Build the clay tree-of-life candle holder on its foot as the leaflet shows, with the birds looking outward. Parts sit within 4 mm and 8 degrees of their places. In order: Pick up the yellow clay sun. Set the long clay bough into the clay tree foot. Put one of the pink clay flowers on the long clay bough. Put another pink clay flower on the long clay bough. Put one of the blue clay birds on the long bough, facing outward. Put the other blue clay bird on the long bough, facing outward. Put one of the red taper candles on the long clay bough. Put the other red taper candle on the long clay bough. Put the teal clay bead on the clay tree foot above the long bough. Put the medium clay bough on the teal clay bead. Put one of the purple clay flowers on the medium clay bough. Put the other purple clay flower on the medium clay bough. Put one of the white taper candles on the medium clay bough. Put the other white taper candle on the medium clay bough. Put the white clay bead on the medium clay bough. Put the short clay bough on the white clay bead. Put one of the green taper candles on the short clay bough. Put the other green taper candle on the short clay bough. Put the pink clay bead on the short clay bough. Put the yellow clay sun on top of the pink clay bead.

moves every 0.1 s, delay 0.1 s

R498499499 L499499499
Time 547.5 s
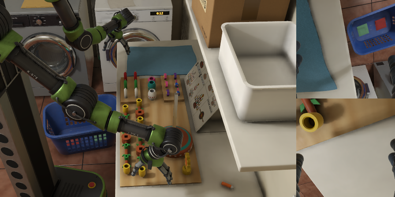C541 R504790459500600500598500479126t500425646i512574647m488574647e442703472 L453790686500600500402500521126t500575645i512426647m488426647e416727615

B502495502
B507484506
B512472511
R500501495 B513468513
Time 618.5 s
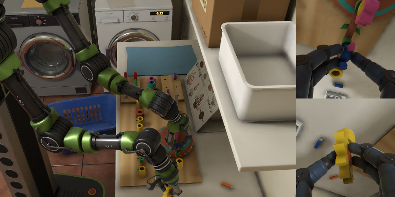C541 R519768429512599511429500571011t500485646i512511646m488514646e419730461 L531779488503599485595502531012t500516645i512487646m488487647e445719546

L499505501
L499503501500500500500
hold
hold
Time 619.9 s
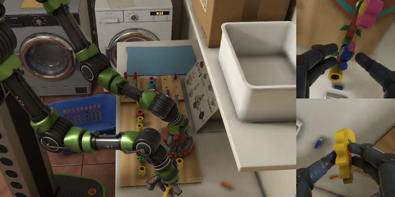C541 R519769429512599511429500571011t500485646i512511646m488514646e419730461 L531780488503599485595502531034t500527645i512476647m488475647e445719545

L499483501
L497478502
L493477505501499500500
L483478513501497500500
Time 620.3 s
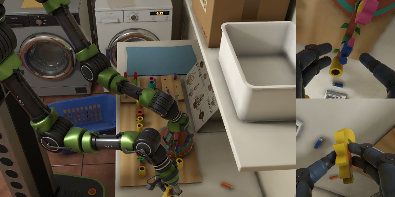C541 R519769429512599511429500571011t500485646i512511646m488514646e419730461 L531776488503599485595502531041t500530645i512471647m488471647e444720546

L472480522501495501500
L461483534502494501500
L455485542502493501500
L452488549502493501500
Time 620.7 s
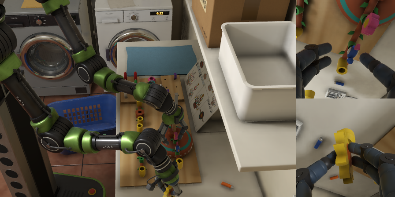C541 R519769429511599511429500571011t500485646i512511646m488514646e419730461 L522769495503599487593502536042t500530645i512471647m488471647e436727552

L453491553502492501500
L456494557502492502500
L460496560502492502500
L463497562502493502500
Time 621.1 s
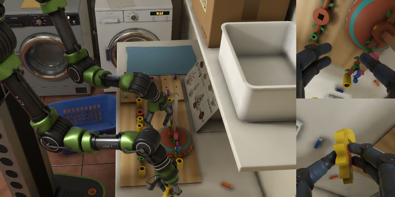C541 R519768429512599511429500571011t500485646i512511646m488514646e419730461 L508767512504599489590502544042t500530645i512471647m488471647e423734564

L466499564503493501500
L469500566503493501500
L472501567503493501500
L476503568502492502500
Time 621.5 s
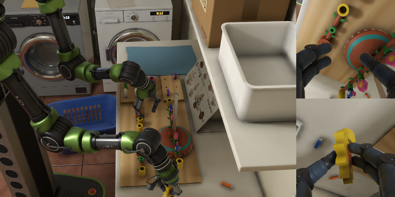C541 R519768429512599511429500571011t500485646i512511646m488514646e419730461 L497766532504600491586501551042t500530645i512471647m488471647e410738575

L479504569502492502500
L482505569502493501500
L484506569503493501500
L485508570503493501500
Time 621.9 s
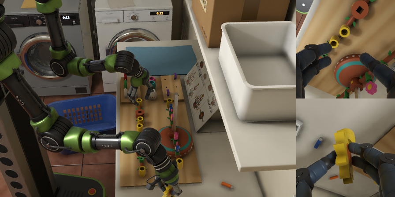C541 R519768429512599511429500571011t500485646i512511646m488514646e419730461 L491768554503600493581502558042t500530645i512471647m488471647e399739582

L486509570502493501500
L487510570502493501500
L488511570502493500500
L488512570503493500500
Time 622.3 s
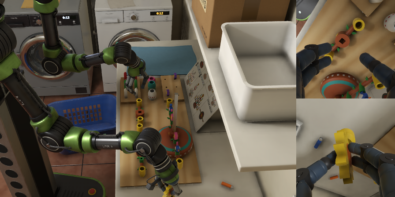C541 R519768429512599511429500571011t500485646i512511646m488514646e419730461 L487771577501600495577502564042t500530645i512471647m488471647e390738583

L487513569503494500500
L485514569503494501500
L483515568502494501500
L481516567502494501500
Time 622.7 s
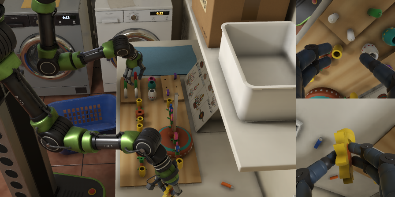C541 R519768429512599511429500571011t500485646i512511646m488514646e419730461 L483775599501600497572501569042t500530645i512471647m488471647e385738579

L479517565502494501500
L476517562503494500500
L473517557503494500500
L474515546502495500500
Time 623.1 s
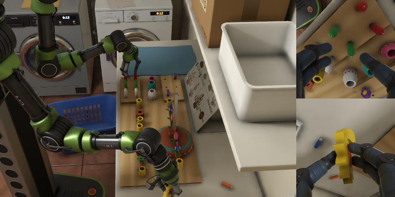C541 R519768429512599511429500571011t500485646i512511646m488514646e419730461 L476780620500600498567501574042t500530645i512471647m488471647e385737575

L478511534
L486507520501498501500
L492503510
hold
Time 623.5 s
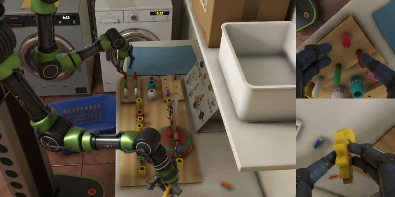C541 R519768429512599511429500571011t500485646i512511646m488514646e419730461 L470784630500600499564501577042t500530645i512471647m488471647e385737572

L499500501501500500500
hold
hold
L498508502t500496500i500505500m500506500
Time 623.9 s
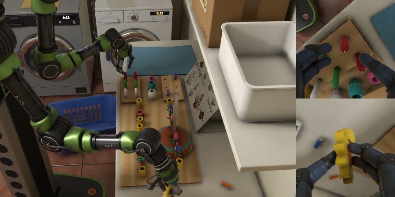C541 R519768429512599511429500571011t500485646i512511646m488514646e419730461 L470784631500600500564500577042t500530645i512471647m488471647e385737572

L498516503
L498523503t500496500i500505500m500506500
L498525502500500499500t500496500i500505500m500504500
L498521501t500499500i500501500m500501500
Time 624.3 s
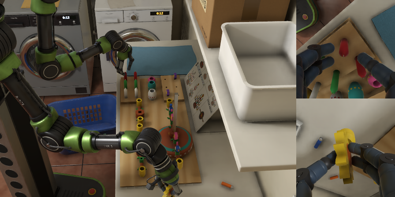C541 R519768429512599511429500571011t500485646i512511646m488514646e419730461 L469789632499600500564500577032t500526645i512476647m488477647e385737572

L498515500t500496499i500504499m500504499
L499508500t500498500i500501500m500501500
Lt500496499i500504499m500504499
Lt500492498i500507498m500507498
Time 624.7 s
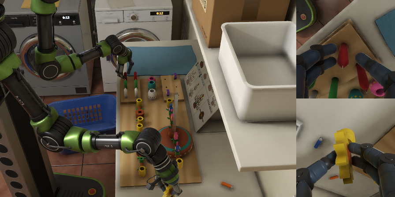C541 R519768429512599511429500571011t500485646i512511646m488514646e419730461 L469794632500600500564500577026t500523645i512479646m488479647e385737572

Lt500499500i500501500m500501500
Lt500502502i500497501m500497501
Lt500504502
hold
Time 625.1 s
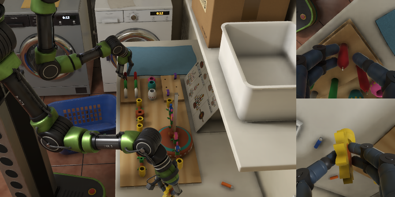C541 R519768429512599511429500571011t500485646i512511646m488514646e419730461 L469794632500600500564500577023t500521645i512481646m488481646e385737572

Li500499500
L499499500
L499499499
hold
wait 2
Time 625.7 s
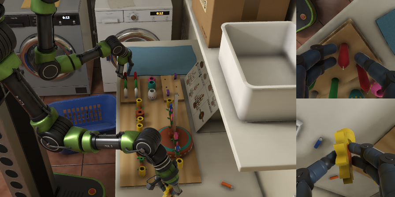C541 R519768429512599511429500571011t500485646i512511646m488514646e419730461 L469794631500600500564500577025t500522646i512479646m488479647e385737572

Lt500495500i500504500m500505500
Li500505500
Lt500495500m500506500
Lt500495500i500505500m500506500
Lt500495500i500505500m500506500
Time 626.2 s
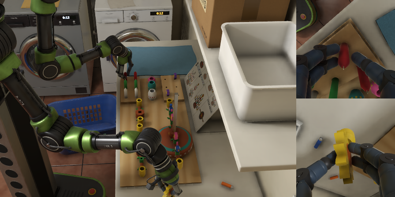C541 R519768429512599511429500571011t500485646i512511646m488514646e419730461 L469794631500600500564500577014t500516646i512484646m488485647e385737572

Lt500495500i500505500m500506500
Lt500494500i500505500m500506500
Lt500499500i500505500m500501500
Lt500497498i500502499m500503498
Lt500493497i500504498m500506497
